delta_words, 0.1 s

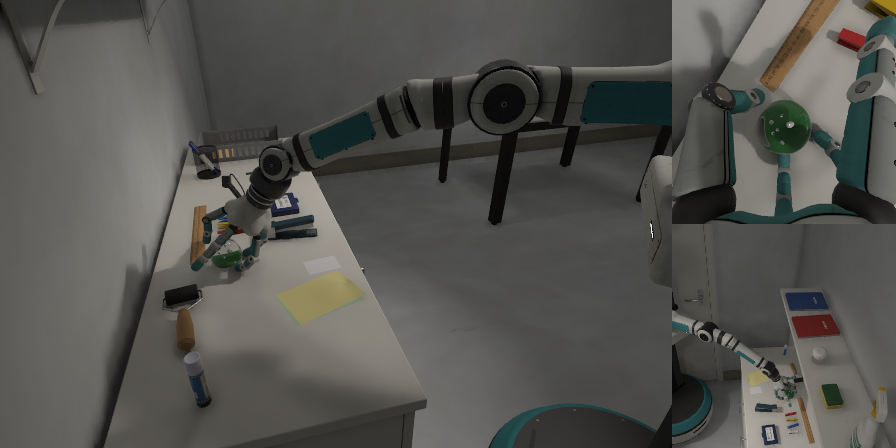R -259 472 756, -57 82 4, 82 57 -6, 81, tips 0 -48 146, 111 -36 131, 29 39 146, -29 39 147, -111 -36 131. Camera 1309, -2 48 88, 100 3 0

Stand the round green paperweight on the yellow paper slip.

R left 2 down 3 away 1 tipaway 0 close 20t500511500i502499498m493491500r507491500l498499499
